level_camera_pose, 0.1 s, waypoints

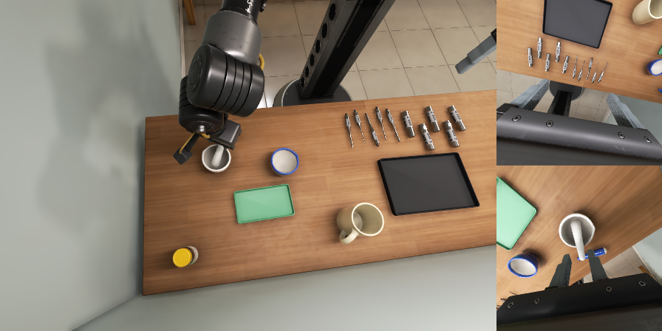R -46 529 238, 6 99 14, -92 0 39, 32. L 493 335 327, 0 100 0, -99 0 -12, 110. Camera 647, 5 95 31, 100 -5 0
R489632310506599514408500539032 L623584332500600500401500488110

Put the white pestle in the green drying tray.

R489643311506599514408500540032
